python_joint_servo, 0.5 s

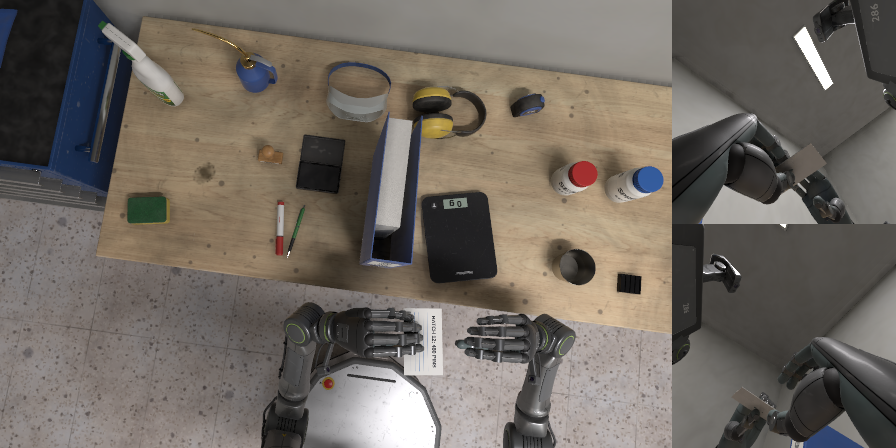R joints 16 10 109 133 -67 -63, 477 -78 251, -8 100 1, 1 -1 100, 42, tips 18 25 148, 25 85 149, 5 85 149, -15 86 145, -33 88 130. L joints 12 0 118 117 -62 -62, 467 28 252, 10 -100 -1, 2 1 -100, 0, tips 18 -47 147, 24 -63 149, 5 -63 148, -15 -65 144, -33 -62 130. Torso joints 757. Camera 569 209 1170, 12 0 -99, 13 -99 1
right.servo_j([0.281, 0.168, 1.911, 2.314, -1.167, -1.102])
right.gripper.move(0.042)
right.move_thumb(0.018, 0.025, 0.148)
right.move_index(0.025, 0.085, 0.149)
right.move_middle(0.005, 0.085, 0.149)
right.move_ring(-0.015, 0.086, 0.145)
right.move_little(-0.033, 0.088, 0.130)
left.servo_j([0.205, 0.009, 2.056, 2.040, -1.084, -1.082])
left.gripper.move(0.000)
left.move_thumb(0.018, -0.047, 0.147)
left.move_index(0.024, -0.063, 0.149)
left.move_middle(0.005, -0.063, 0.148)
left.move_ring(-0.015, -0.065, 0.144)
left.move_little(-0.033, -0.062, 0.130)
torso.move(0.757)

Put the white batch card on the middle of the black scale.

right.servo_j([0.284, 0.169, 1.910, 2.310, -1.169, -1.099])
right.gripper.move(0.037)
right.move_thumb(0.018, 0.028, 0.148)
right.move_index(0.025, 0.082, 0.149)
right.move_middle(0.005, 0.083, 0.149)
right.move_ring(-0.015, 0.084, 0.145)
right.move_little(-0.033, 0.086, 0.130)
left.servo_j([0.216, -0.002, 2.040, 2.053, -1.106, -1.091])
left.move_thumb(0.019, -0.052, 0.145)
left.move_index(0.024, -0.058, 0.147)
left.move_middle(0.005, -0.061, 0.147)
left.move_ring(-0.014, -0.064, 0.144)
